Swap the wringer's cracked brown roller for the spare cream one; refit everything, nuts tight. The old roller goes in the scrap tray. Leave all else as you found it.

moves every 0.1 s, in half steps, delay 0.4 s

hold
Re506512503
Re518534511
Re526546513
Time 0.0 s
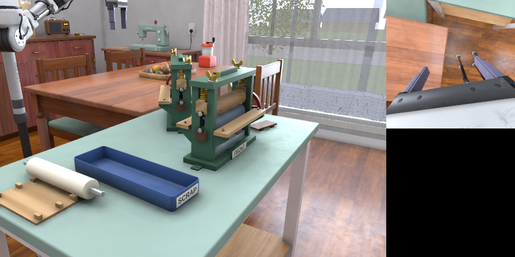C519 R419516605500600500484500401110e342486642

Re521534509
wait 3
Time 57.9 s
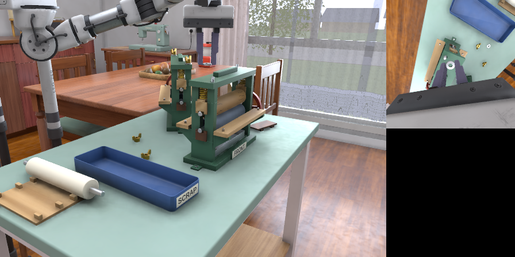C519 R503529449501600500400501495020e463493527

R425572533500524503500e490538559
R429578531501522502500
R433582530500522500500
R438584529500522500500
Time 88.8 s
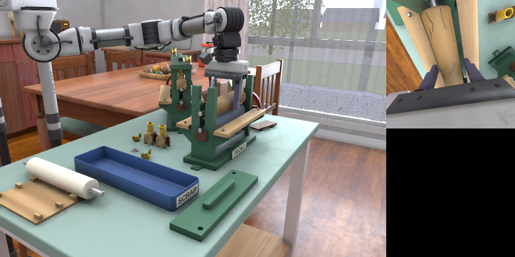C519 R520563474500600499415500553062e463517543

R500500500500500500490
R500498500500500500490
R500488500500500500490
R500472500
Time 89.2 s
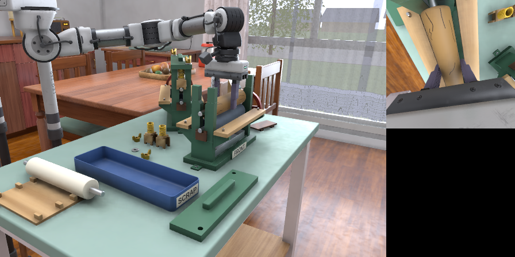C519 R520563474500600499415500553044e463517543

R498446501
R498428501
R497420500e497456490
R499422498e498452484
R499424498500496500500e492440486
R497428500500490500500e491438487
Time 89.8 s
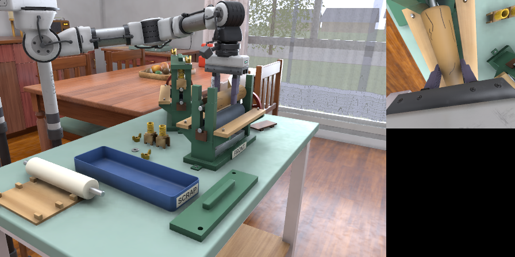C519 R520558474500600499415500553044e463514542

R492422496500480500500e490444485
R484418487500470500500e492452481
R466428473500464500500e490458483
R447446459500462500500e491464487
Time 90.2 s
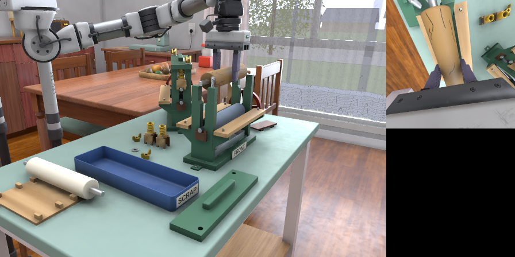C519 R520542474500600499415500552044e462504540

R434472451500462500500e495474489
R430494446500460500500e495482493
R429514445501460502500e497488492
R429526445501460502500e501500492
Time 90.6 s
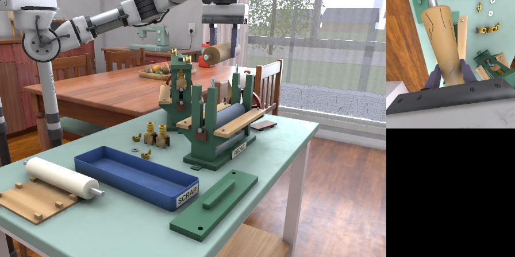C519 R515525470500600499405500531044e460492536

R430534446500462500500e507512490
R431538448498462501500
R435542450498460501500
R437546452500460500500
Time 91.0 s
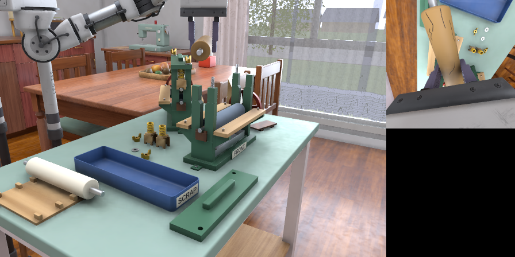C519 R500525458500600500400500502044e459490535

R438548453500462500500e505500477
R439550452500462500500e506498474
R440552454498460501500e506500471
R442554456498460501500e510510469
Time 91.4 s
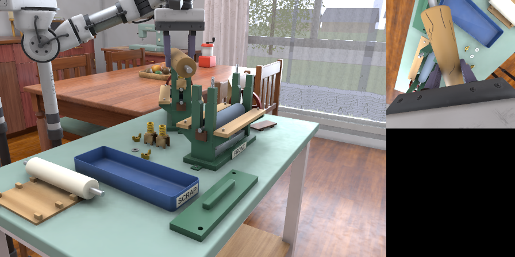C519 R486534447501600500404500473044e461492531

R443558457500460500500e513522464
R446560458500460500500e513522459
R449562460500462500500e509516461
R457558467498466501500e507514465
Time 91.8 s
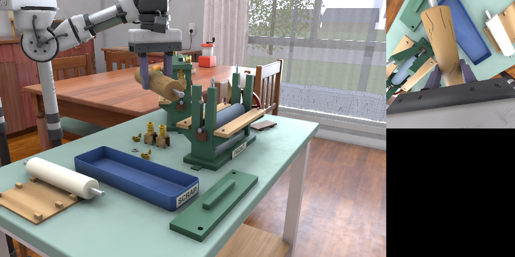C519 R473546437501600500415500447044e462492525

R469546478498474501500e505512477
R485532489500482500500e504510485
R495514496e501504492
hold
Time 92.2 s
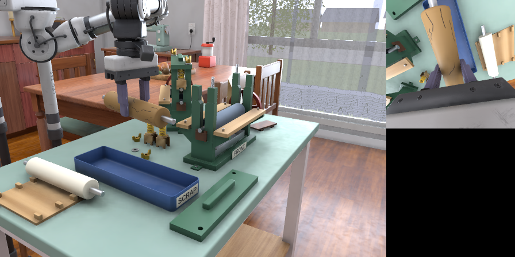C519 R462559428501600500434501425044e465496517

R500496500
hold
hold
R503510498
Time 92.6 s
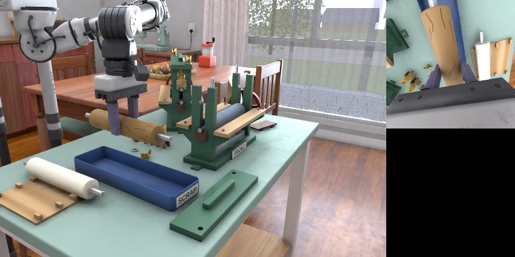C519 R459565426501600500442500418044e465498515

R508526494
R511550492500498500500
R513568491e509534489
R510570493e507532490
R503560498498500501500e506530491
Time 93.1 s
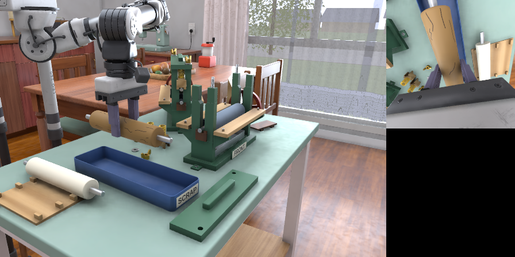C519 R460568425501600500442500419044e466499514

R501552502e505528497
R501548502e504522495
R500538500500500500500
R500526500
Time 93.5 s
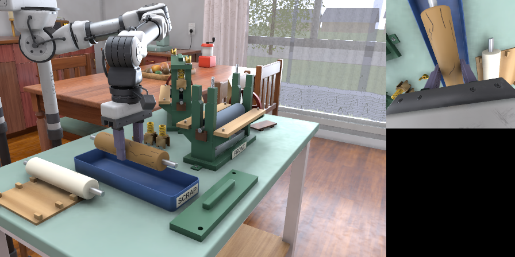C519 R462582424500600500443500418044e468507512

R500516500
R500512500
R500506500
hold
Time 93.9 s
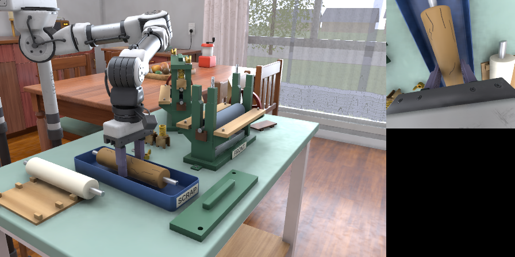C519 R462591424500600500443500418044e468510511

hold
R498500501
R498502501
R500504500
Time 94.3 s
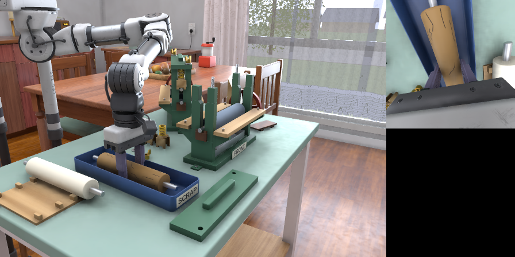C519 R462593424500600499443500418044e468512511

R500506500
R500498500500500500500
hold
hold
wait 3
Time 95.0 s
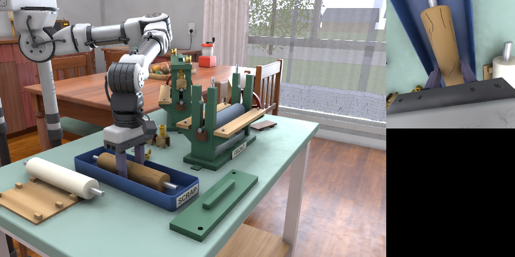C519 R462593424501600499443500418044e468512511

R500500500501500502510
R500500500501500502509
hold
hold
hold
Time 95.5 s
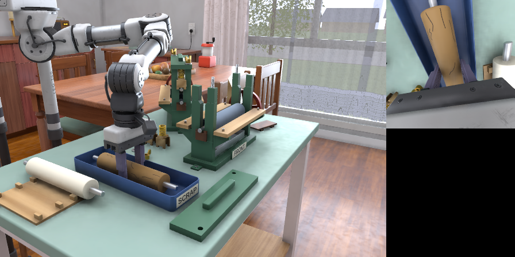C519 R462593424500600500443500418044e468512511

hold
R500498500
R500488500
R500474500
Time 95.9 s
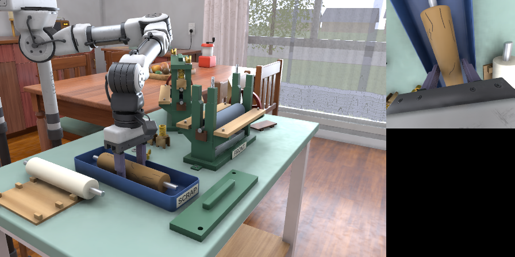C519 R462593424500600500443500418053e468512511

R498450501
R496432501e493462505
R480422497e492456499
R460424492501498502500e491458491
R431436485e491462480
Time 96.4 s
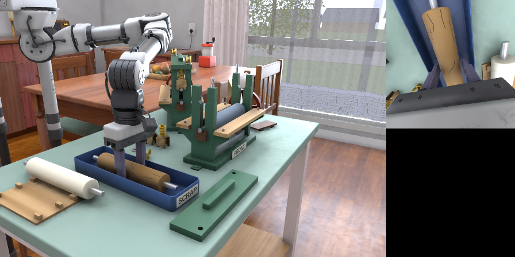C519 R462590424500600500443500418053e468511511

R406450481500498500500e489466464
R388466476500496500500e489472454
R385480476e488480442
R396498478501498502500e490486444
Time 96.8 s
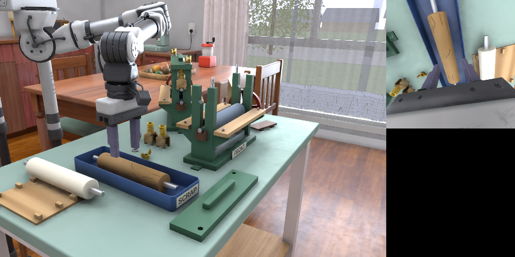C519 R456573423499600500444500417053e466501510

R414512482501498502500
R443520489
R469520495
R489512498
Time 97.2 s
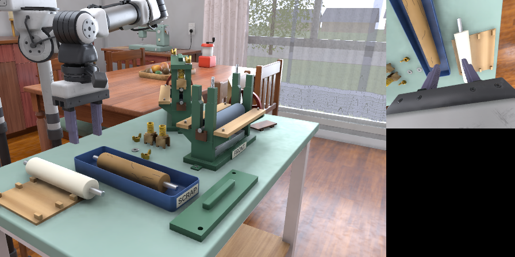C519 R433567418500600500445500416053e464496500

hold
hold
hold
hold
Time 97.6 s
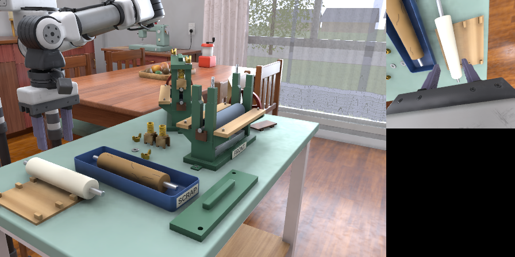C519 R422571416499600501446500416053e463497494

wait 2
R503514498499498498510
R505532497499496498500
R504558495
R504576495e506534484
R503576498e504532485
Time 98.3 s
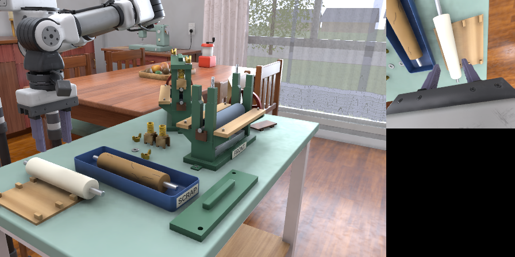C519 R423572416500600500446500416053e463497494

R503564498499500498500e505528489
R502544499e504520495
R500528500
R500514500
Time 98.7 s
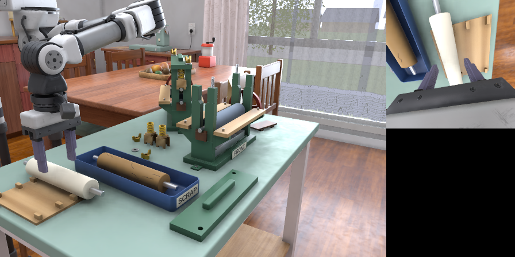C519 R423586415500600500447500415063e465504491

hold
hold
hold
R500500500500500500460
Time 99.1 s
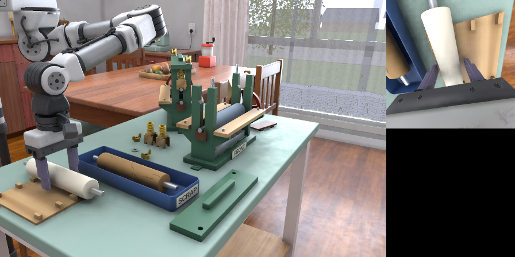C519 R423593415500600500447500415063e465507490

R500500500500500500460
R500500500500500500460
R500500500500500500460
R500500500500500500490
R500500500500500500490
R500492500500500500490
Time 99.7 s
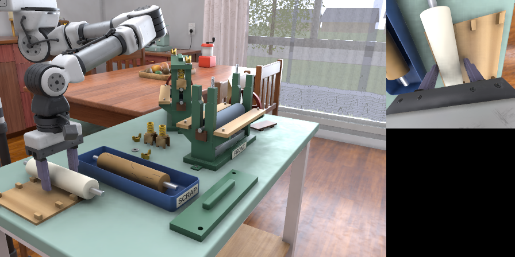C519 R423593415500600500447500415047e465507490

R500482500
R502462503500496500500
R507442507500488500500
R521426512500480500500e497456534
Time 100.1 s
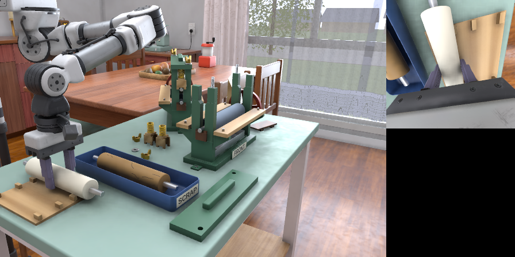C519 R423593415500600500447500415043e465507490

R538416522500472500500e496448550
R552412532500468500500e499456567
R561416538500466500500e505488573
R568422540500466500500e504496571
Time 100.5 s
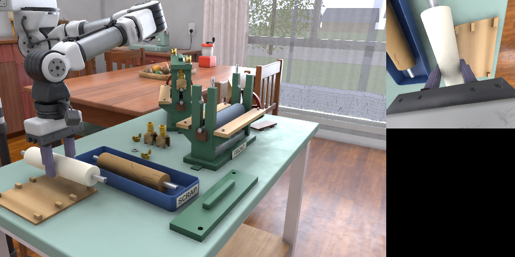C519 R426582416500600500454500411043e465502494

R572428542500466500500e497486568
R573430544500466500500e495490562
R574432546500466500500e498506560
R577436546500466500500e493498556
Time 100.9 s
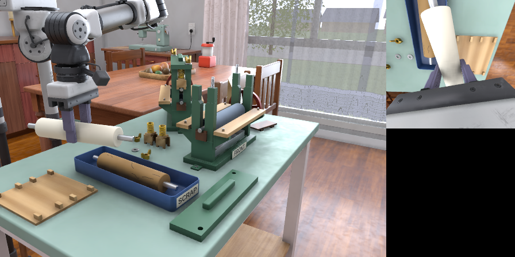C519 R438564424500600500477500403043e465497509

R580440547500466500500e488486552
R581442548502466499500e485478548
R581444548502466499500e484478543
R582448550500466500500e483478539
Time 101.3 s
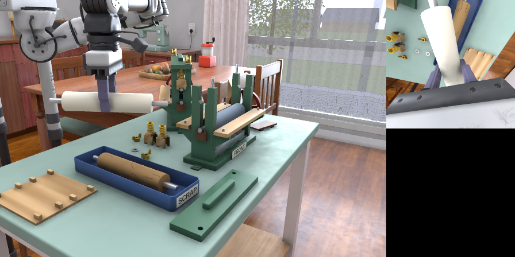C519 R454550433500600499502499400043e464496523

R585450550500466500500e483478534
R585452550500466500500e485482528
R586456552502466499500e486484522
R589462552502468499500e489486515
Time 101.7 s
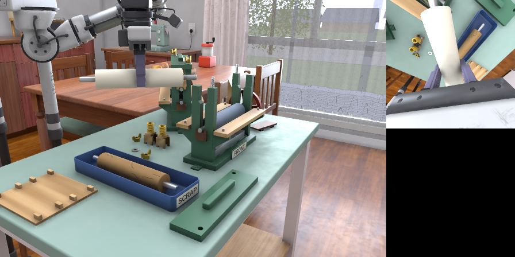C519 R471538444500600500527500404043e461491532

R590468554500468500500e491490511
R591474553499466498500e495494506
R593482555500466497500e498498501
R590498554502466499500e503506498
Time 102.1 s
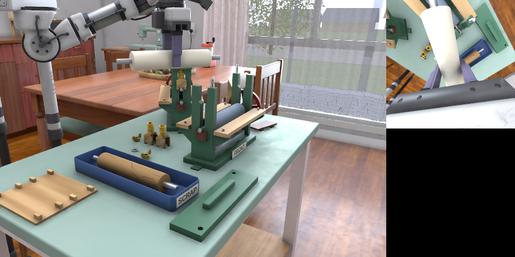C519 R489529455500600500550500414043e458488537

R585520550500468500500e508514497
R571542541500470500500e510522500
R550558529500472500500e509528506
R528560515500478497500e509528509
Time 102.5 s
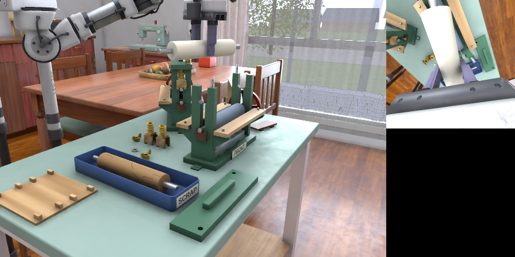C519 R509526467500600500570500429043e458488537

R512546506500486497500e504520509
R503524500500492500500e502510503
R497508500e500504503
Re498500501
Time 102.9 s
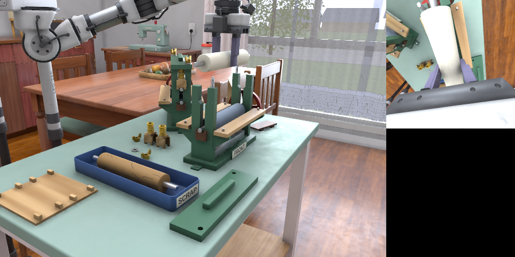C519 R520535473500600500582501443043e459492538

R500498500
hold
hold
hold
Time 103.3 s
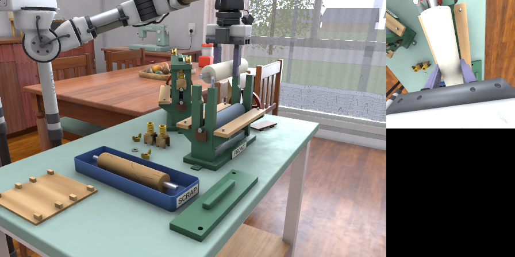C519 R520541474500600500585500447043e460495539

hold
R500506500
R501516502
R500530503
R500540503500498500500
R500546500
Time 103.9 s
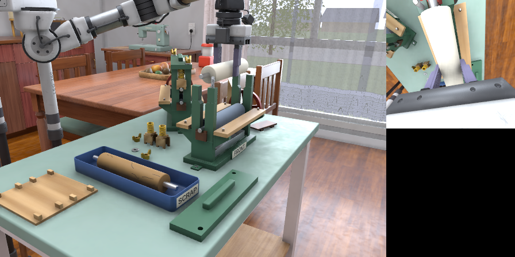C519 R520540474500600500585500447043e460495539

R502544499e501518509
R500534500e500510507
R500520500
R499508498
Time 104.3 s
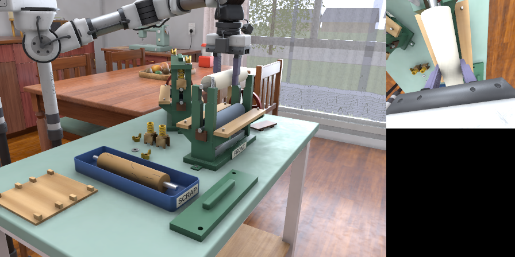C519 R521548474500600501585500448043e461498540

R500502500
hold
hold
hold
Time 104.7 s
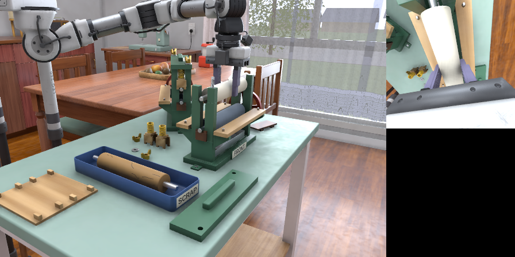C519 R521555474500600500585500448043e461501541

R499500498
R499502498
R500506500
R500506500
R498508501
R498508501
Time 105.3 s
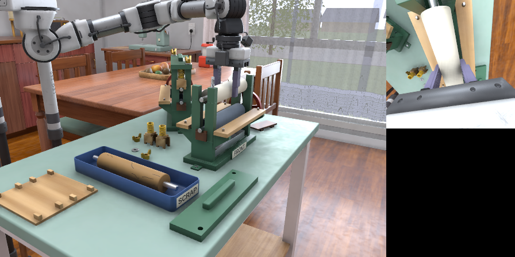C519 R521555474500600500585500448043e461501541

R500508500
R500508500
R500508500
R501510502
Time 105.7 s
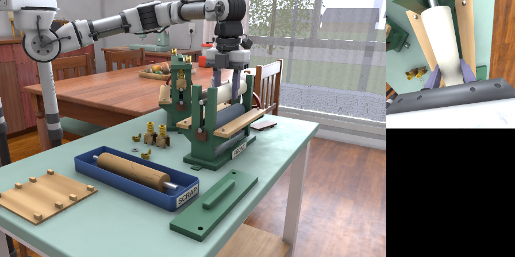C519 R521557474500600500585500448043e461502541

R500510500
R500510500
R500508500
R500508500
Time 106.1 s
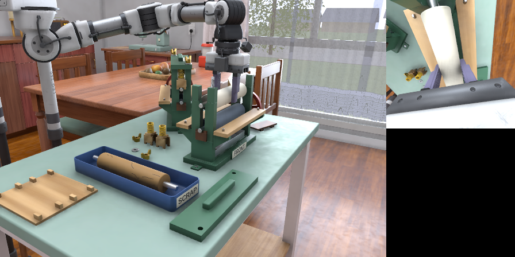C519 R520559474500600500585500447043e462504542

R500508500
R500508500
R500508500
R500508500
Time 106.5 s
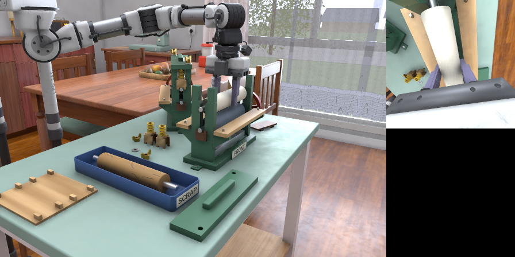C519 R520562474500600500585500448043e462505542

R500504500
hold
hold
R500498500500500500500
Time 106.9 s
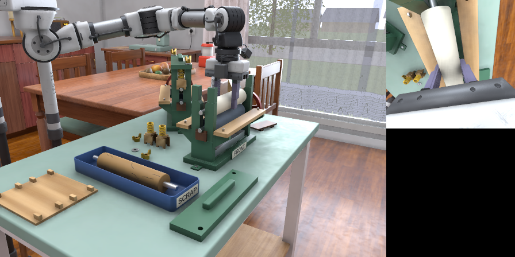C519 R520564474500600500585500448043e462506542

hold
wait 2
R500500500500500500519
hold
hold
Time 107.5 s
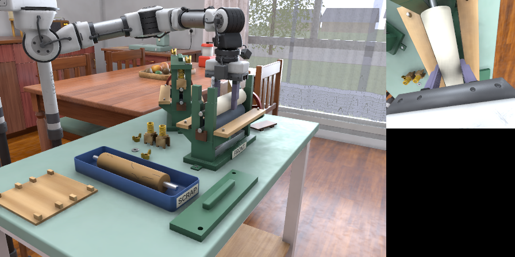C519 R520564474500600501585500448043e462506542

hold
hold
hold
R500496500
R500486500
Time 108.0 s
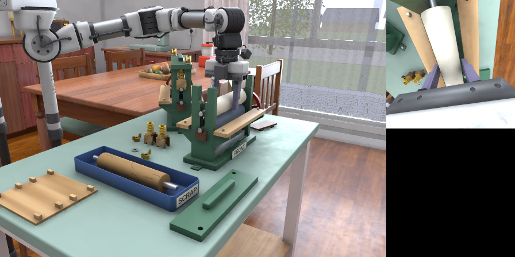C519 R520564474500600501585500448059e462506542

R500468500
R500450500498504501500
R496440501498512501500
R485438503499526498500e491466504
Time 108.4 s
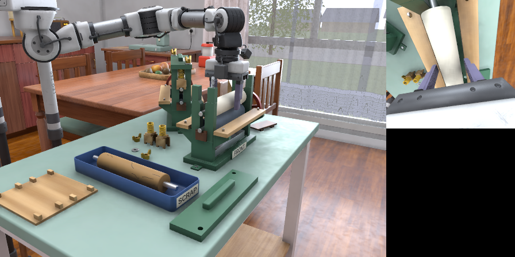C519 R520563474500600501585500448062e462506542

R466446507500540500500
R440466513500550500500
R422492518500554500500
R413516520500558500500e474508560
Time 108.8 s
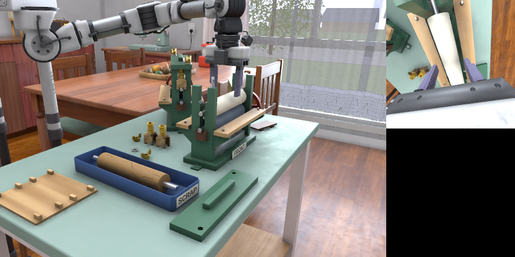C519 R519551474500600500580500440062e461501542

R412532518501560502500e474516557
R412542518501560502500e477526553
R415548518501560502500e477532551
R418552519500562500500e476532546
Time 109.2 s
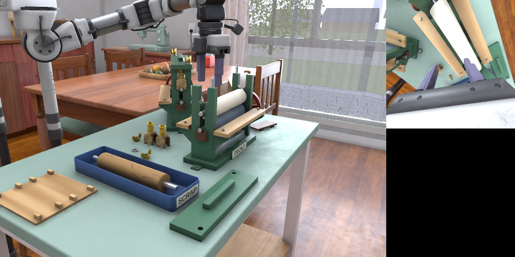C519 R504548477501600500551499414062e456499553

R421556517501562502500e478536545
R423558515501560502500e481538538
R426562516501558502500e481538533
R432564514500558503500e482540530
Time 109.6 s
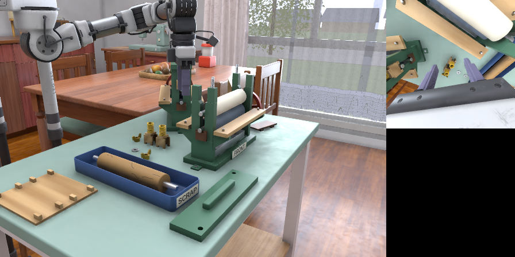C519 R486557481501600500508500400062e451505563

R442562512500552503500
R461556508500538500500
R481554504500524500500
R494556502
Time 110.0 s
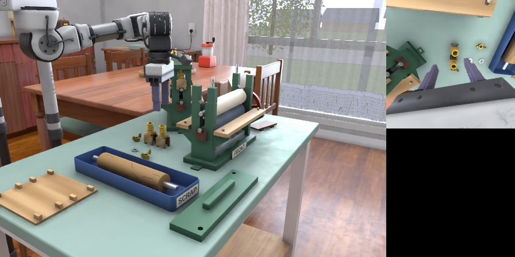C519 R470570484500600500465500406062e446513571

R498554501
R500542500
R501526502
R501512502
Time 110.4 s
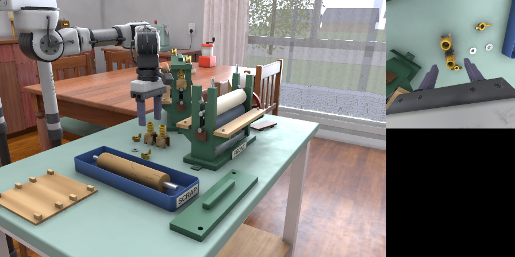C519 R465582485500600500447500415062e445521573

Re502496499
hold
hold
R500500500500500500460
